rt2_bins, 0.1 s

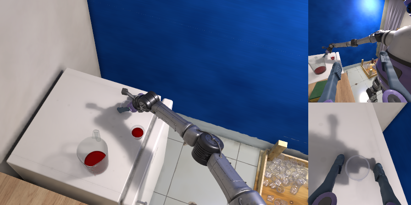R 638 -702 18, 59 -23 -77, -37 -93 0, 79. L 429 52 352, -43 -90 -7, -87 40 29, 100. Camera 299 10 1271, 15 -51 -84, -94 -33 3

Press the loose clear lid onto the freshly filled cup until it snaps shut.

0 128 128 128 128 128 128 55 128 128 128 128 128 128 0
